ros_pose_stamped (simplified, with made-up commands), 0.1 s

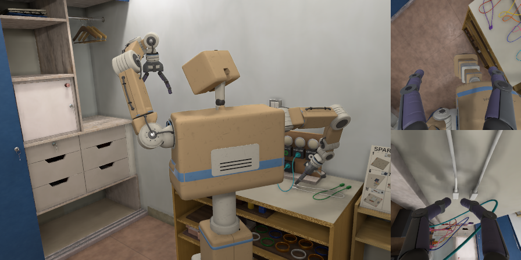R 273 -559 33, 46 37 -81, -62 79 0, 18, tips 0 -18 146, 0 17 146. L 333 197 588, 15 -1 -99, 0 -100 1, 126, tips 0 75 146, 0 -74 147. Base. Camera -1090 443 741, 93 -28 -23, -30 -95 -5
right_pose: {position: {x: 0.2734, y: -0.5594, z: 0.0327}, orientation: {x: -0.310, y: 0.898, z: 0.103, w: 0.293}}
right_gripper: {position: 0.0179}
right_thumb: {thumb_x: 0.0000, thumb_y: -0.0177, thumb_z: 0.1459}
right_index: {index_x: 0.0000, index_y: 0.0167, index_z: 0.1463}
left_pose: {position: {x: 0.3331, y: 0.1974, z: 0.5882}, orientation: {x: 0.997, y: -0.001, z: 0.077, w: 0.003}}
left_gripper: {position: 0.1261}
left_thumb: {thumb_x: 0.0000, thumb_y: 0.0746, thumb_z: 0.1460}
left_index: {index_x: 0.0000, index_y: -0.0741, index_z: 0.1465}
base: {forward: 0.0000, left: 0.0000, turn_left: 0.000}

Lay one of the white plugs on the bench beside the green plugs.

right_pose: {position: {x: 0.2735, y: -0.5597, z: 0.0260}, orientation: {x: -0.310, y: 0.898, z: 0.103, w: 0.294}}
right_gripper: {position: 0.0188}
right_thumb: {thumb_x: 0.0000, thumb_y: -0.0181, thumb_z: 0.1459}
right_index: {index_x: 0.0000, index_y: 0.0175, index_z: 0.1463}
left_pose: {position: {x: 0.3331, y: 0.1973, z: 0.5882}, orientation: {x: 0.997, y: -0.001, z: 0.077, w: 0.003}}
